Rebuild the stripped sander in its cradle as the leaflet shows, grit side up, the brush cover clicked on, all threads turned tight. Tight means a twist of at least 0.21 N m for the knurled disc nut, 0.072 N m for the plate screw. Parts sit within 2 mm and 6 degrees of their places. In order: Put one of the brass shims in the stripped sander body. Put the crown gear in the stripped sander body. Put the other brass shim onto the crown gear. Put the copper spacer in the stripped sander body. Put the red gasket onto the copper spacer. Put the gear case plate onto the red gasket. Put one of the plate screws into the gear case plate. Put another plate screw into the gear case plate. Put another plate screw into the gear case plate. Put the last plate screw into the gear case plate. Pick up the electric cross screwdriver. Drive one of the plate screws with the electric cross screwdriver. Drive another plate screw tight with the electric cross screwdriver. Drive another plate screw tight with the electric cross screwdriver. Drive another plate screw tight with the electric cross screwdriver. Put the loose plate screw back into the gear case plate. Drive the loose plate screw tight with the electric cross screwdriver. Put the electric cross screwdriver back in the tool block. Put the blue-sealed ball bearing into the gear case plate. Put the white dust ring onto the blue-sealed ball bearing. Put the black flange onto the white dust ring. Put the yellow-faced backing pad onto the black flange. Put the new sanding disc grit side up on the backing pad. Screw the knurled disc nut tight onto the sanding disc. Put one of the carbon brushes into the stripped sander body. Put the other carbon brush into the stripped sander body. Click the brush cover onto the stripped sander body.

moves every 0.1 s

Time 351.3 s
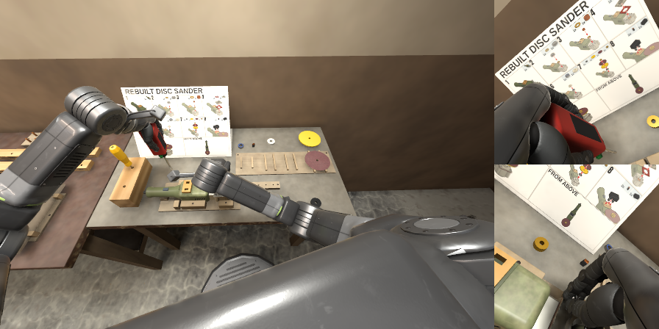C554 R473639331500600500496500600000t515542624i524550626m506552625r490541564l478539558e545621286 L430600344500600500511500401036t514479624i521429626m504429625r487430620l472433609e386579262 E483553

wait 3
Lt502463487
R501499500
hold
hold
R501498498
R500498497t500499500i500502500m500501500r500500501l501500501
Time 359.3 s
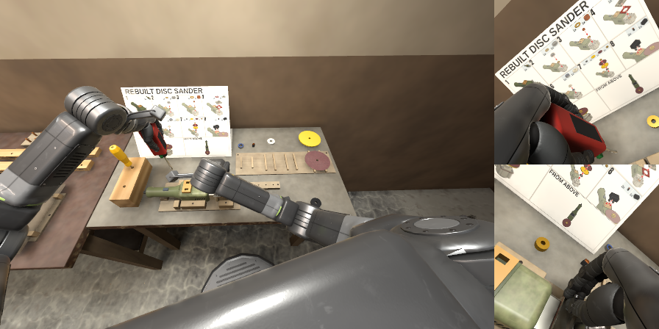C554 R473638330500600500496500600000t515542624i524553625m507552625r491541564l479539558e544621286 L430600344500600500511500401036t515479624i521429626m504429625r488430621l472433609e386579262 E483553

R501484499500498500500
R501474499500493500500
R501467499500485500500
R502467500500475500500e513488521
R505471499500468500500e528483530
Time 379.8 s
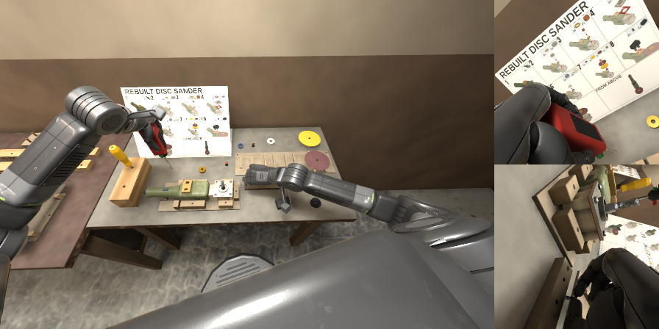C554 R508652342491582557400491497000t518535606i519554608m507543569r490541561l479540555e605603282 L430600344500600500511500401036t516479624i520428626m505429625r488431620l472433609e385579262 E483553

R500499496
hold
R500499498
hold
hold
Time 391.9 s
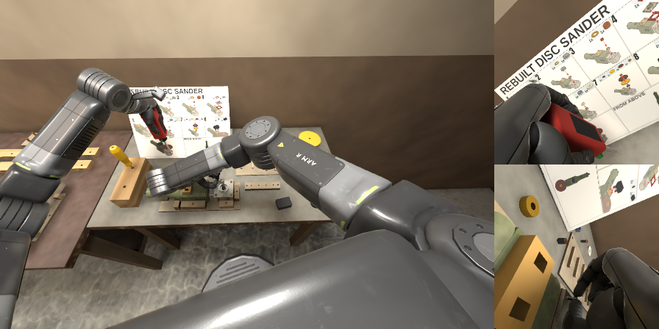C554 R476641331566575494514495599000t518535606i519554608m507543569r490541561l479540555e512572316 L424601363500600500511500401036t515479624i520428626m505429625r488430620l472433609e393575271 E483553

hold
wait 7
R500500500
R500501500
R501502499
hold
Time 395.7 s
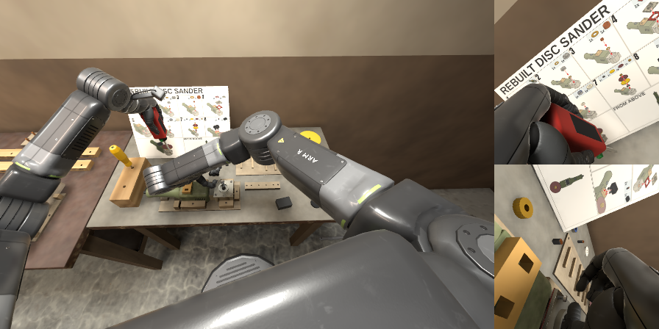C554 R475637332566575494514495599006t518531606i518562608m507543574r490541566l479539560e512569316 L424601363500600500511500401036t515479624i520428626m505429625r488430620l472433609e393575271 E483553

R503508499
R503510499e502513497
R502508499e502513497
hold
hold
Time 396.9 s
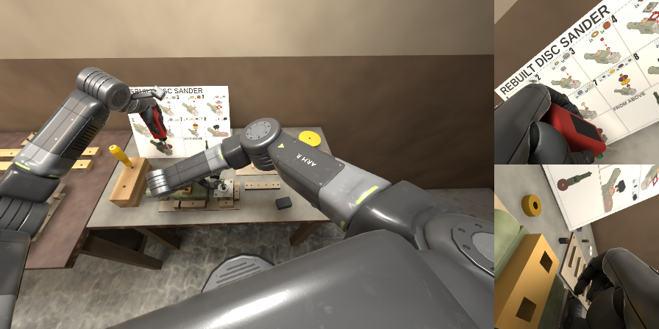C554 R476641331566575494514495599000t518536607i519558608m507543574r490541566l479539560e513573315 L424600363500600500511500401036t515479624i520428626m505429625r488430620l472433609e393575271 E483553

Ri500495500
Rt500498499i500499499
Rm500500499r500500499l500501498
Rt500501499i500498499m500500498r500500498
Rm500500497l500501498
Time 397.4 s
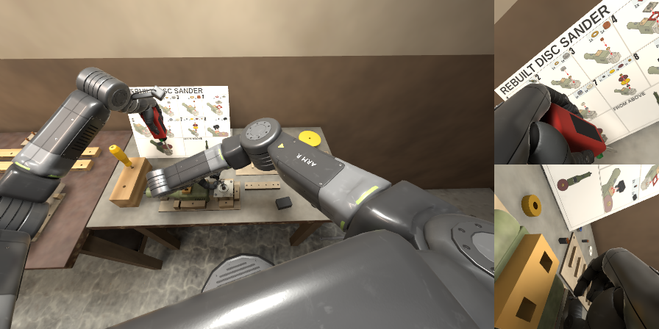C554 R476641331566575494514495599000t518535606i519555608m507543573r490541564l478540558e513573315 L424600363500600500511500401036t515479624i520428626m505429625r488430620l472433609e393575271 E483553

Rr500500498
Rl501500499
Rm500500499
hold
hold
R500499500
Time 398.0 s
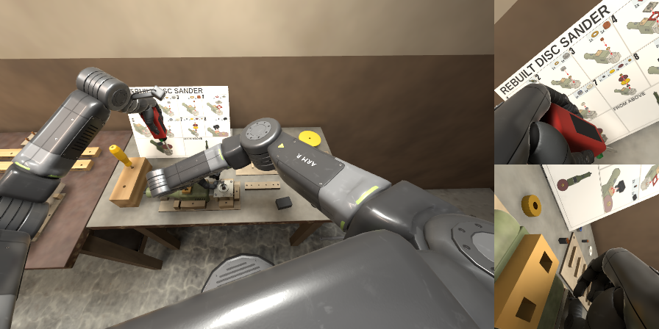C554 R476641331566575494514495599000t518535606i519554608m507543571r490541563l479540557e513573315 L424600363500600500511500401036t515479624i520428626m505429625r488430620l472433609e393575271 E483553

R499499500
hold
hold
hold
hold
hold
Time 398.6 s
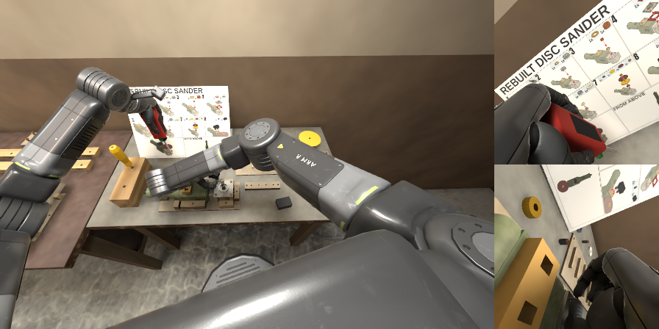C554 R475641332566575494514495599000t517535606i519554608m507543570r490541563l479540557e512573315 L424600363500600500511500401036t515479624i520428626m505429625r488430620l472433609e393575271 E483553

hold
R501500499
hold
hold
hold
hold
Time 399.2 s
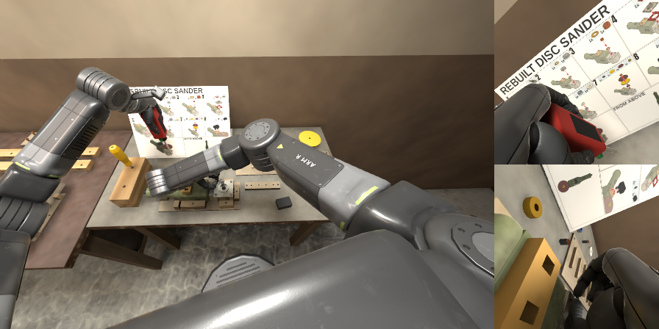C554 R475641331566575494514495599000t517535606i519554608m507543570r490541563l479540557e512573315 L424600363500600500511500401036t515479624i520428626m505429625r488430620l472433609e393575271 E483553

hold
hold
Rt499500500i500499500
Rt500499500i500501500
Rt500498500i500502500
Rt501497500i500503500
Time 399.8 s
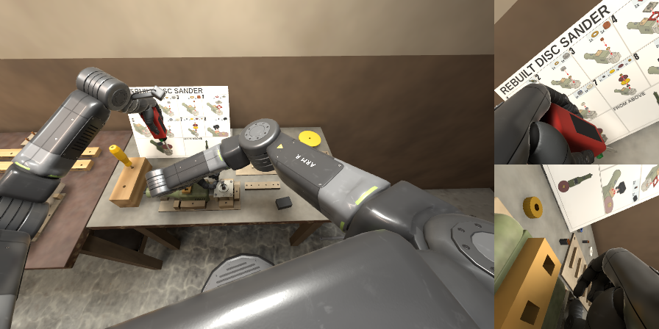C554 R475641331566575494514495599000t517534606i519555608m507543570r490541563l479540557e512573315 L424600363500600500511500401036t515479624i520428626m505429625r488430620l472433609e393575271 E483553

Rt500495501i499508500m500500501r500500501l500500501
Rt500497500m500500502r500500502l500500502
Rt500499500
Rt500501500m500500502r500500502
Rm499500502l500499501
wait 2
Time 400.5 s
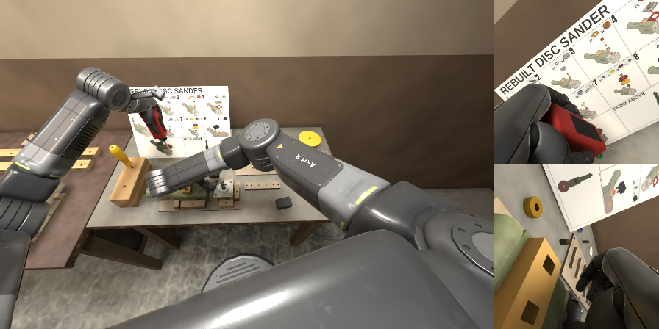C554 R475641331566575494514495599007t517531607i518563608m506543574r491540566l479539560e512574315 L424600363500600500511500401036t515479624i520428626m505429625r488430620l472433609e393575271 E483553

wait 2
R502497499
R502494499
R501490499e499491502
R501488499e498487503
R501489499e497488502
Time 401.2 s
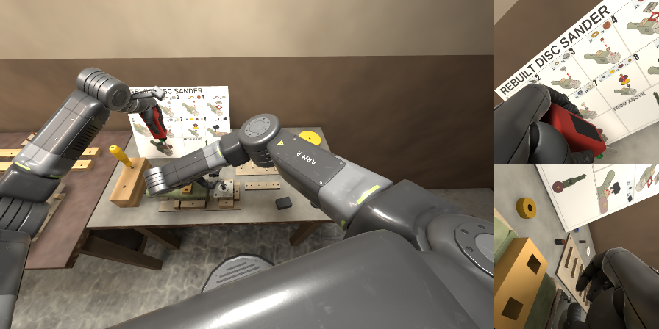C554 R475638331565575495514495599007t517531607i518563608m506543574r491540566l479539560e512571316 L424600363500600500511500401036t515479624i520428626m505429625r488430620l472433609e393575271 E483553

Lt502463486i500519495m500511496r500506498
hold
hold
R504503500
R505507500e505508500
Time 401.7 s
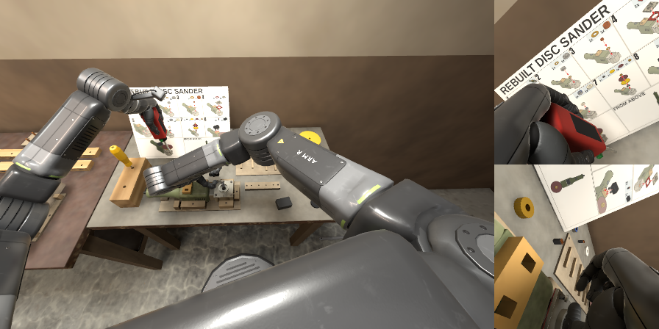C554 R476638331566575494514495599007t517531607i518563608m506543574r491540566l479539560e512570316 L424601363500600500511500401036t515479624i521428626m504429625r487431620l472433609e393575271 E483553

R505510500e505511499
R503508500e503510498
R502504500e501506498
hold
hold
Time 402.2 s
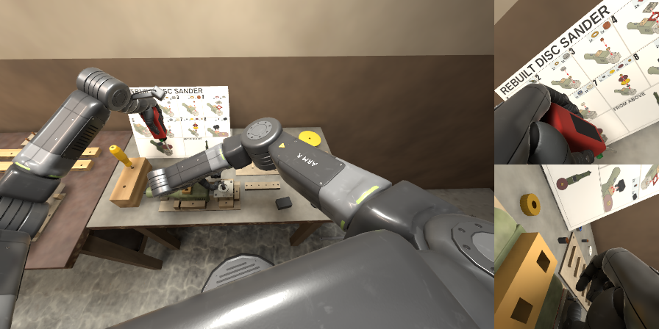C554 R476641332566575494514495599007t517531607i518563608m506543574r491540566l479539560e513573316 L424601363500600500511500401036t515479624i521428626m504429625r487430620l472433609e393575271 E483553

hold
Rt500502500i500497500
Rt500505500i500494500
hold
Ri501494499
Ri501494499
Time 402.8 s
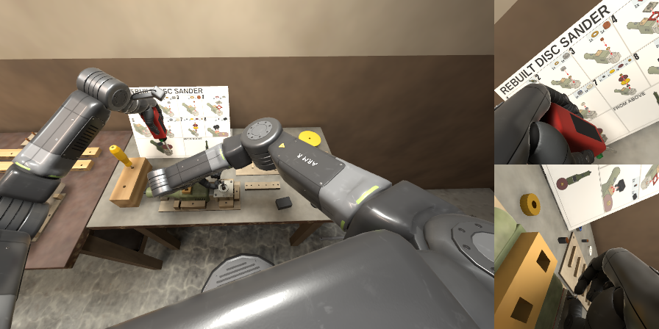C554 R476641332566575494514495599000t517535607i518558608m506543574r491540566l479539560e513573316 L424601363500600500511500401036t515479624i521428626m504429625r487430620l472433609e393575271 E483553

Rt500496500i501494500
Rt500499499i500499499
Rm500500498r499500498l500501498
Rt501503499i500499499
Rm500500497r500500498l500501498
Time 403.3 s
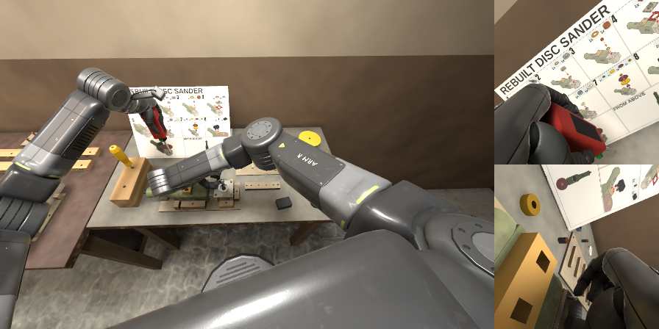C554 R476641332566575494514495599000t518534606i519555608m506543572r490540564l478540558e513573316 L424601363500600500511500401036t515479624i521428626m504429625r487430620l472433609e393575271 E483553

hold
Rr500500499
Rl501500499
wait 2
R501498499
R500497499
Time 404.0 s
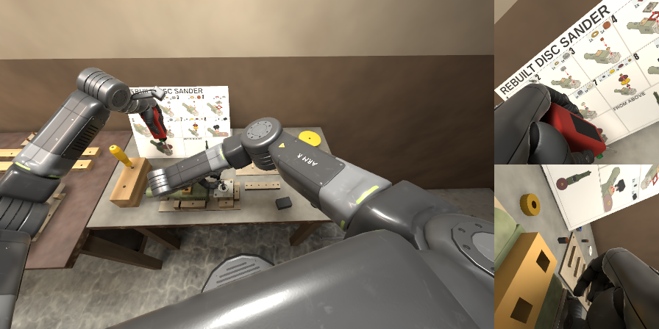C554 R476641332566575494514495599000t518534606i519555608m506543571r490540563l479540557e513573316 L424601363500600500511500401036t515479624i521428626m504429625r487430620l472433609e393575271 E483553

hold
R499498499
R499499499 Lt501463487i500520495r501506499
hold
hold
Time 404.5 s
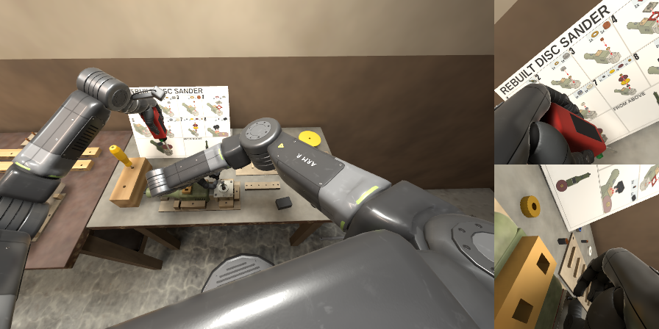C554 R475641331566575494514495599000t518534606i519555608m506543571r490540563l479540556e512573315 L424601363500600500511500401036t515479624i521428626m504429625r487430621l472433609e393575271 E483553

hold
hold
hold
hold
hold
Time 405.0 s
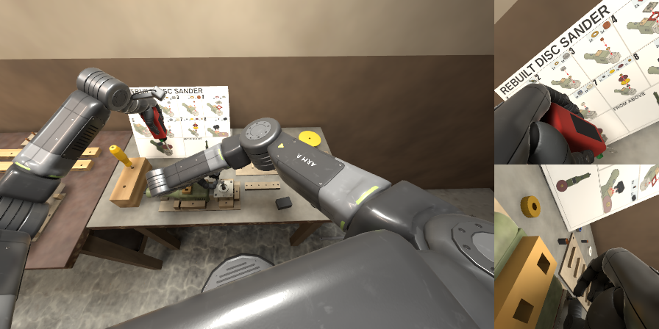C554 R475641331566575494514495599000t518534606i519555608m506543571r490540563l479540556e512573315 L424601363500600500511500401036t515479624i521428626m504429625r488430621l472433609e393575271 E483553

hold
hold
hold
R502498499
hold
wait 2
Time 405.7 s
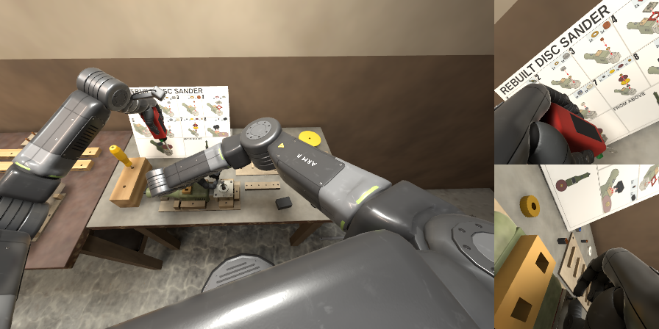C554 R476641331566575494514495599000t518534606i519555608m506543571r490540563l479540556e513573316 L424601363500600500511500401036t515479624i521428626m504429625r488430621l472433609e393575271 E483553

hold
R501501499
hold
R501501499
hold
hold
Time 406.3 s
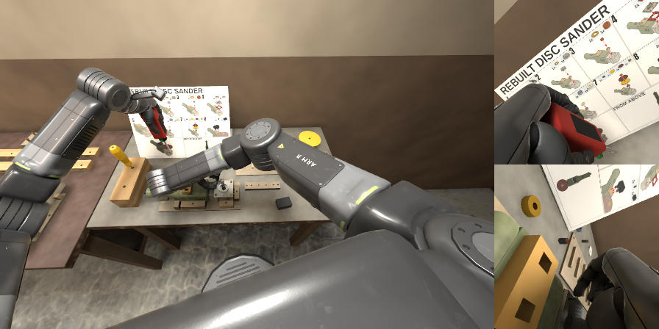C554 R476641331566575494514495599000t518534606i519555608m506543571r490540563l479540556e512573315 L424601363500600500511500401036t515479624i521428626m504429625r488430621l472433609e393575271 E483553

hold
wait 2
R500499499
R501499498
hold
R503499498
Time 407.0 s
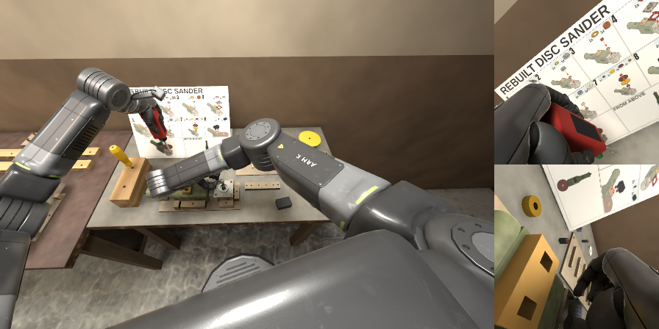C554 R475641331566575494514495599000t518534606i519555608m506543571r490540563l479540556e512574315 L424601363500600500511500401036t515479624i521428626m504429625r488430621l472433609e393575271 E483553

R503499499
R503499499
R503499500
R502499501
hold
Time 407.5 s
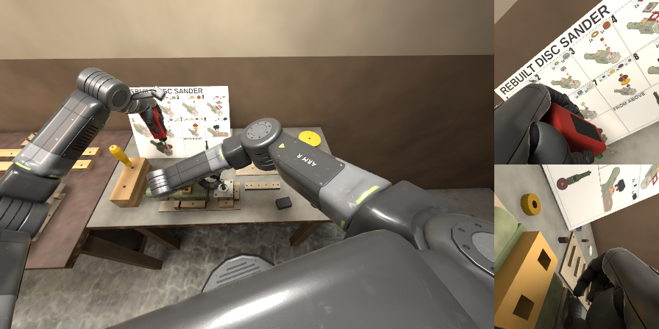C554 R476641331566575494514495599000t518534606i519555608m506543571r490540563l479540556e513574316 L424601363500600500511500401036t515479624i521428626m504429625r488430621l472433609e393575271 E483553

R500499501
R500499501
R499499500
Rt499502500i500498499
R500499498
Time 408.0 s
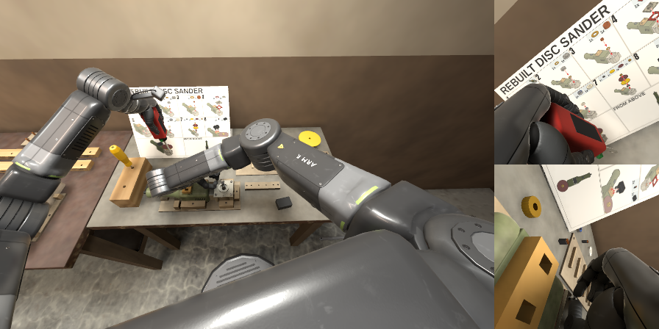C554 R475641332566575494514495599000t517535606i519554608m506543571r490540563l479540556e512574315 L424601363500600500511500401036t515479624i521428626m504429625r488430621l472433609e393575271 E483553

R502499498t500502499
hold
hold
hold
R502500499
hold
hold
hold
hold
R502500499
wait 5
Lt502463487i499520494m500510497r501507498
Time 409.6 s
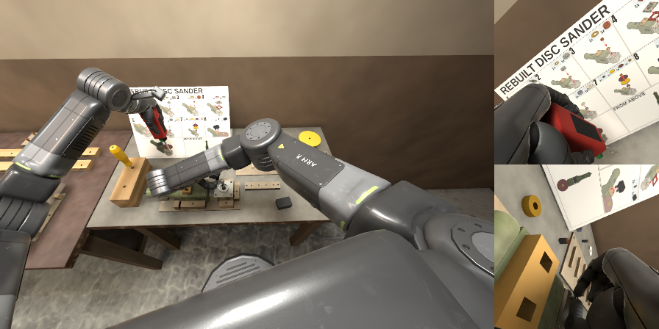C554 R476641331565575494514495599000t517535605i519554608m506543571r490540563l479540556e513574315 L424601363500600500511500401036t515479624i521428626m504429625r488430621l472433609e393575271 E483553

R502499499t500500501i500499500
Rt500499500i500501500
R502498500t500498500i500502500
R502496499t500497500i500503500
R502492499t500496500i499503500e499492502
R501489499i499506500m500500501r500500501l500500501e498487503
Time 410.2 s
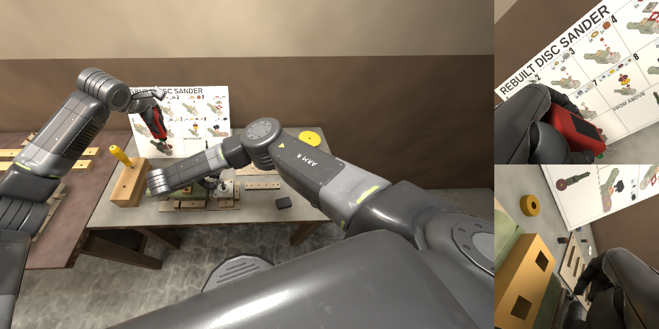C554 R476640331566575494514495599003t517532606i519557608m506543571r490540563l479540556e513573316 L424601363500600500511500401036t515479624i521428626m504429625r488430621l472433609e393575271 E483553

R501488500t500499501m500500502r500500502l500500502e497485503
R501491499m500500502
Ri500502500m500500502r500500502
Ri500501500m500500502l500499501
hold
Rr500500501
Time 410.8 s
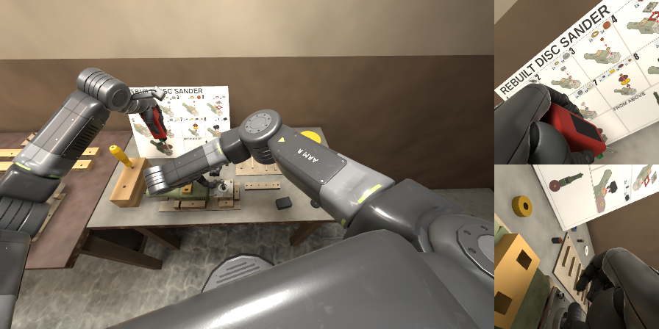C554 R476637331566575494514495599006t517531606i518563608m506543574r490540565l478539559e512569317 L424601363500600500511500401036t515479624i521428626m504429625r488430621l472433609e393575271 E483553

R501494504500499502500
R501486512500496505500e515494510
R505482524500491511500e532493519 L507494496500502500500
R511485534499485516500e550491525 L518488490500505500500
R521487537499481520500e567484528 L531486482500510500500
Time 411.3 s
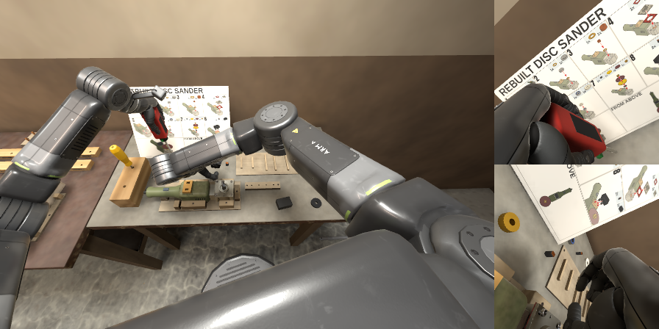C554 R477633339556583500504497600006t517531606i518563608m506543574r490540566l478539559e523566323 L427599361500600500508500400036t515479624i521428626m504429625r488430621l472433609e393575271 E483553

R531488531498479522500e582480526 L544491473500515501500
R541487522496479523500e594483518 L551497467500518500500
R548485516495480523500e606490506 L555499465500519500500
R553484510494482521500e607490493 L554498465500519500500
R556485506494484518500 L555499465499519500500
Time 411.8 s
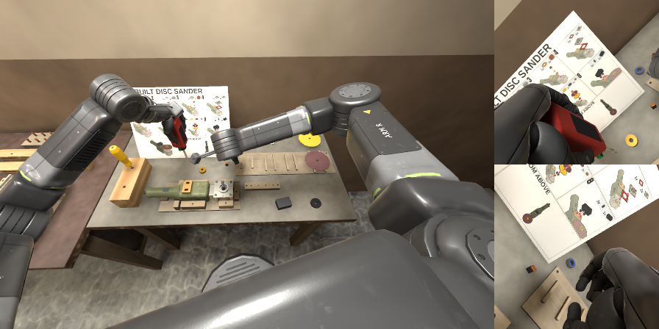C554 R493627351522597508472498596006t517531606i518563608m506543574r490540566l478539559e566559329 L449598347500600500481500402036t515479624i521428626m504429625r488430621l472433609e393578270 E483553

R557485502494487514500 L555499465499519500500
R557485499494489512500 L554497466500519500500
R552487497494491509500 L548500469500517500500
R543489497495493507500 L537504475500513500500
R528492498497496505500 L523506484499508499500
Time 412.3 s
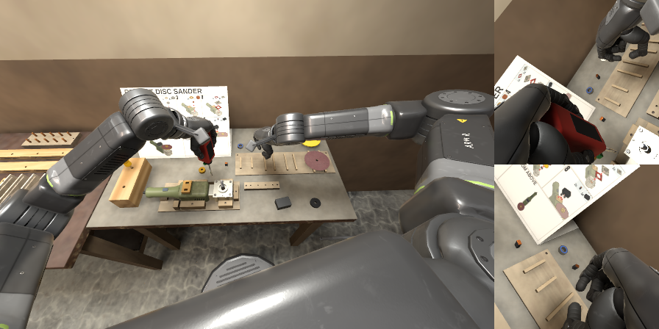C554 R517621351502600501455500590006t517531606i518563608m506543574r490540566l478539559e602554314 L472598333499600500454500411036t515479624i521428626m504429625r488430621l472433609e398581274 E483553

R514495499 L510504492
hold
L498498499500500500500
hold
R500499498500500500500
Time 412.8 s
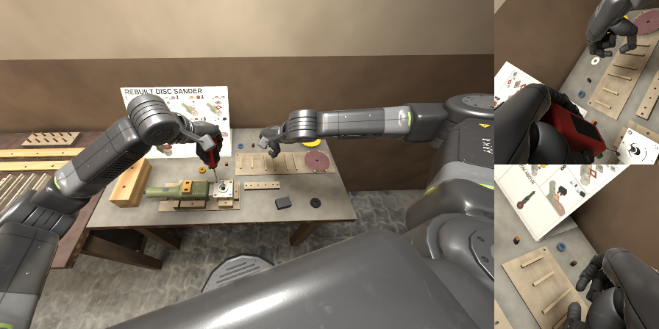C554 R521620351500600500454500589006t517531606i518563608m506543574r490540566l478539559e607554310 L475600331500600499451500413036t515479624i521428626m504429625r488430621l472433609e399582274 E483553

hold
L500498498
R499499499 L499498498
hold
hold
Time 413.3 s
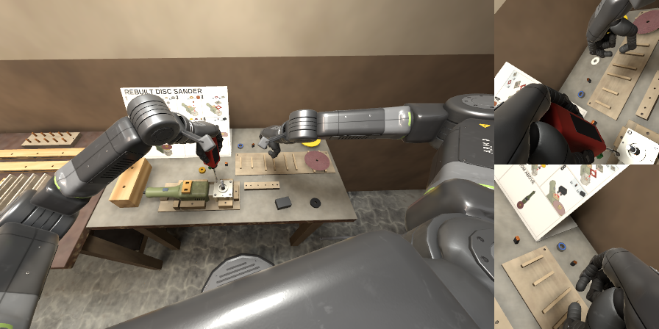C554 R521620351500600500454500589006t517531606i518563608m506543574r490540566l478539559e607554310 L475600331500600500451500413036t515479624i521428626m504429625r488430621l472433609e399582274 E483553

hold
L498499499
L497501500
L496503500
L497504499
hold
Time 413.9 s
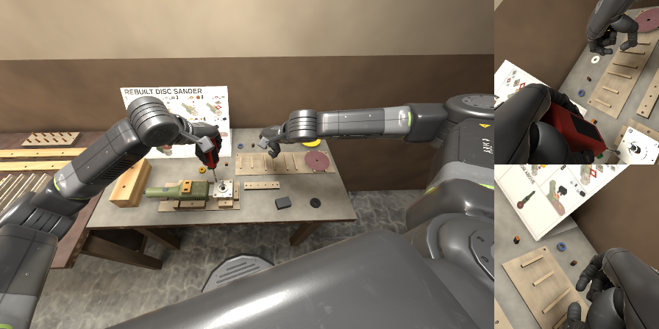C554 R521620351500600500454500589006t517531606i518563608m506543574r490540566l478539559e607554310 L474601331500600499452499413036t515479624i521428626m504429625r488430621l472433609e399583273 E483553

L500500498
hold
hold
L500499499
L499502499
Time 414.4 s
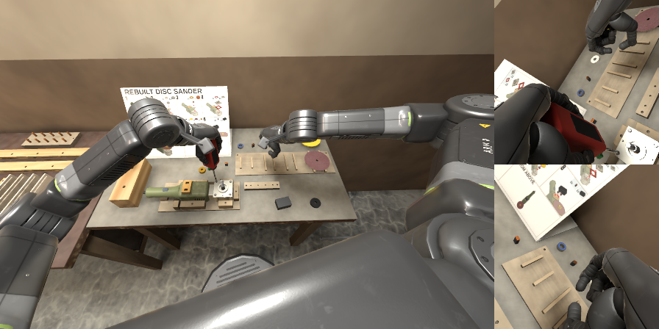C554 R521620351500600500454500589006t517531606i518563608m506543574r490540566l478539559e607554310 L474602331500600500451500413036t515479624i521428626m504429625r488430621l472433609e399583273 E483553

L499504499500501500500
L499506498
L499506498500501500500
hold
L498505499
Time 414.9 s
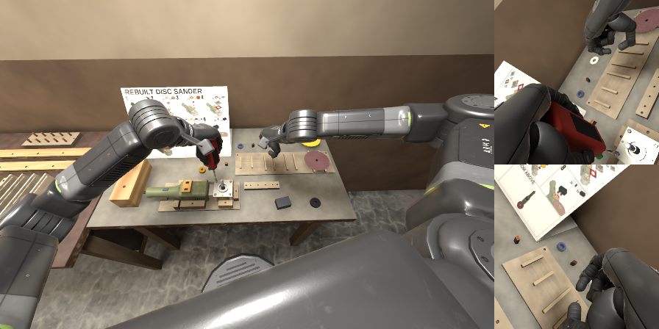C554 R521620351500600500454500589006t517531606i518563608m506543574r490540566l478539559e607554311 L474602332500600500450500413036t516479624i521428626m504429625r488430620l472433609e399583273 E483553

hold
hold
L499505498500501500500
hold
hold
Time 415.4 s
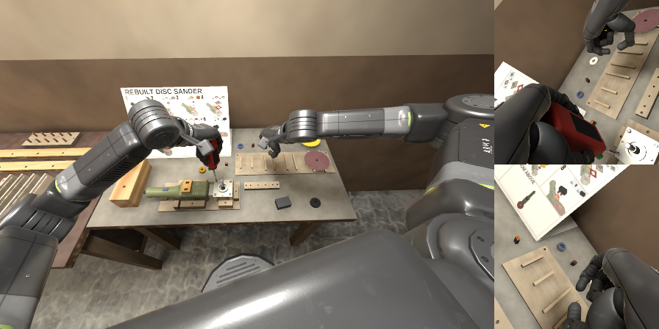C554 R521620351500600500454500589006t517531606i518563608m506543574r490540566l478539559e607554311 L474602332500600501450501414036t516479624i521428626m504429625r488430620l472433609e399584273 E483553

L498505499
L498505499499501500500
hold
hold
hold
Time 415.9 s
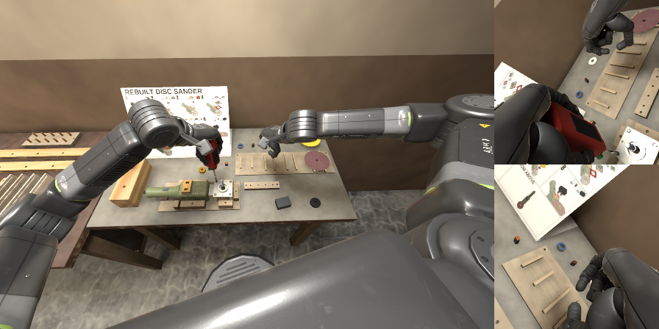C554 R521620351500600500454500589006t517531606i518563608m506543574r490540566l478539559e607554311 L474603332500600500449500414036t516479624i521428626m504429625r488430620l472433609e398583273 E483553

hold
hold
L498505499500501500500
hold
hold
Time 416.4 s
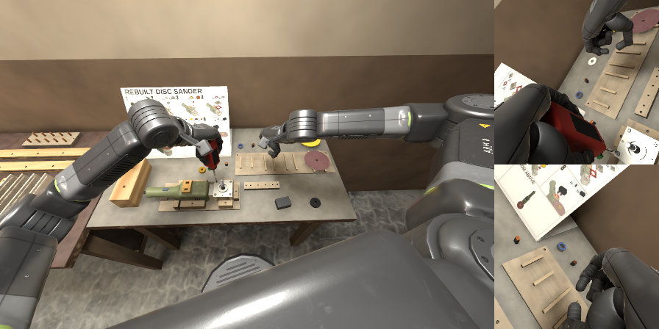C554 R521620351500600500454500589006t517531606i518563608m506543574r490540566l478539559e607554311 L474603332500600500448500415036t516479624i521428626m504429625r488430620l472433609e398583273 E483553

L499505498
hold
hold
L499505499499501500500
hold
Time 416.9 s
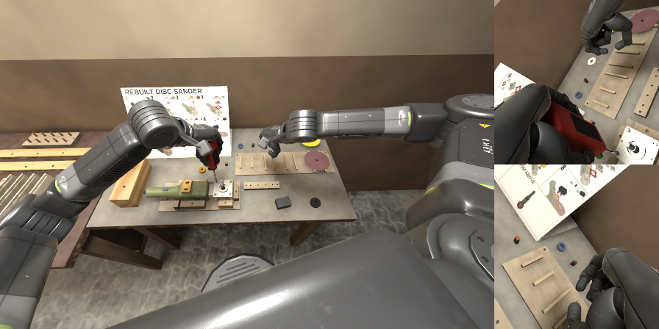C554 R521620351500600500454500589006t517531606i518563608m506543574r490540566l478539559e607554311 L474603332500600500447500415036t516479624i521428626m504429625r488430620l472433609e398584273 E483553

L498505499500501500500
hold
hold
hold
hold
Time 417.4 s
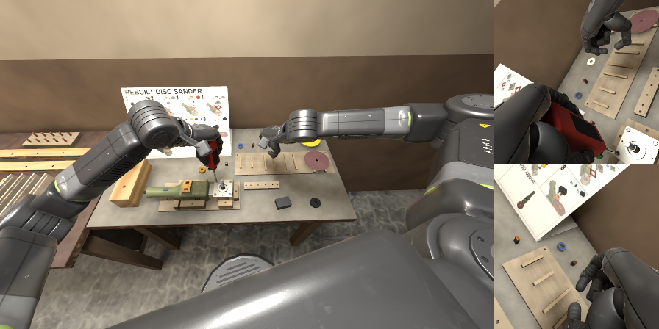C554 R521620351500600500454500589006t517531606i518563608m506543574r490540566l478539559e607554311 L474603332500600500447500415036t516479624i521428626m504429625r488430620l472433609e398584273 E483553

L499505498499501500500t500464487r501507498
hold
hold
L498505499500501500500
hold
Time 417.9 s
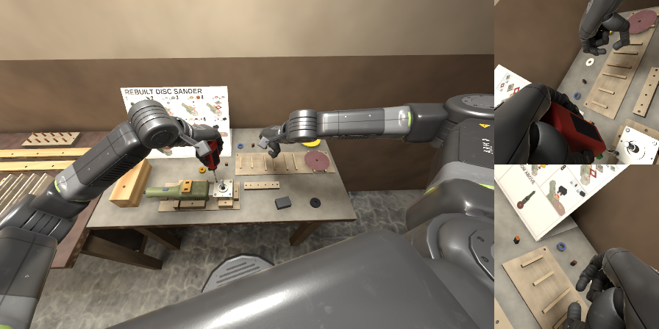C554 R521620351500600500454500589006t517531606i518563608m506543574r490540566l478539559e607554311 L474603332500600500446500416036t515479624i521428626m504429625r488430620l472433609e398584273 E483553

hold
hold
hold
hold
L499505498500501500500
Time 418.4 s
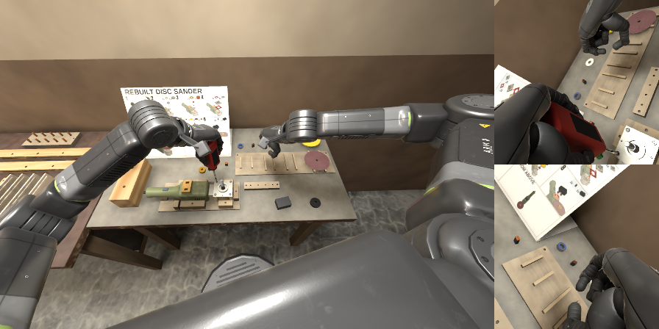C554 R521620351500600500454500589006t517531606i518563608m506543574r490540566l478539559e607554311 L474603332500600500446500416036t515479624i521428626m504429625r488430620l472433609e398584273 E483553

hold
hold
hold
L498505499
L498505499499501500500
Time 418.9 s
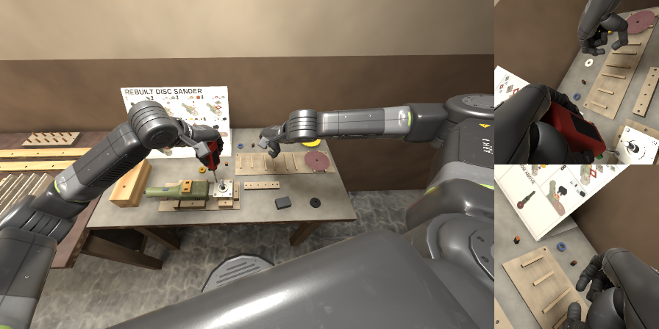C554 R521620351500600500454500589006t517531606i518563608m506543574r490540566l478539559e607554311 L474604332500600500445501417036t516479624i521428626m504429625r488430620l472433609e398584272 E483553

hold
hold
L499498499500500500500
Lt496464487i500522494r501505499
hold
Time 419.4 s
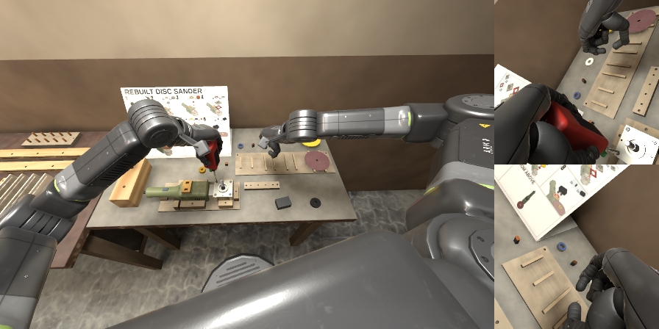C554 R521620351500600500454500589006t517531606i518563608m506543574r490540566l478539559e607554310 L474603332500600500446500416035t524478624i519427626m504431625r489435619l472433609e398584272 E483553

L500499499t490464487i501523494
hold
L500499499501501500500t487464486r500502500
L500498499501497500500
L499498499500492500500t489464486
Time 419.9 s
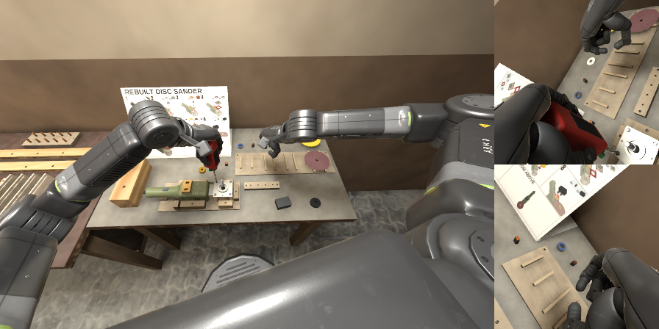C554 R521620351500600500454500589006t517531606i518563608m506543574r490540566l478539559e607554310 L474603332500600500447500415035t519479624i520427626m504430625r488433620l472433609e398584273 E483553

L499498500500488500500
L499499500500487499500
L499499499500487499500
L498498498500488500500t496464487i500520494
L499498498500492500500
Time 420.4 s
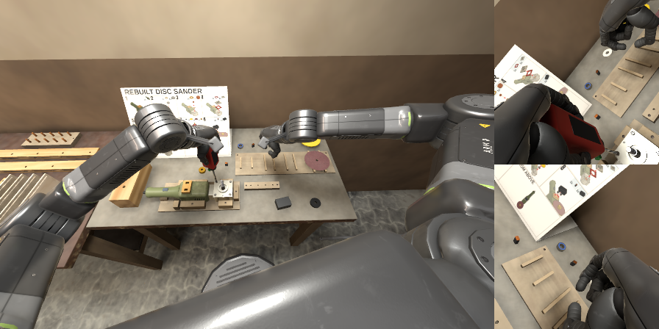C554 R521620351500600500454500589006t517531606i518563608m506543574r490540566l478539559e607554310 L474603332501600500468500405036t510480624i521429626m504428626r488428621l472433609e401585274 E483553

L499499499501496500500t500464487r501509497
hold
Lt503463488i499518495
hold
L499498499500500500500t504463488r501508498
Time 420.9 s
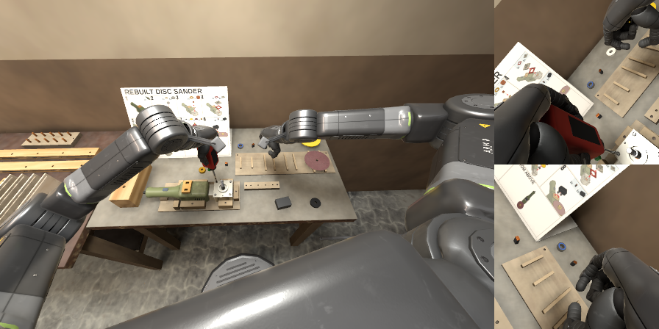C554 R521620351500600500454500589006t517531606i518563608m506543574r490540566l478539559e607554310 L474603332501600500469501405036t510480624i520430625m504428626r489428621l472433609e401585274 E483553

L499498499500498500500
L499497499500497500500t505463487r500508498
L500497499500496500500
L500496498500496500500
L499496498500495500500t505463488
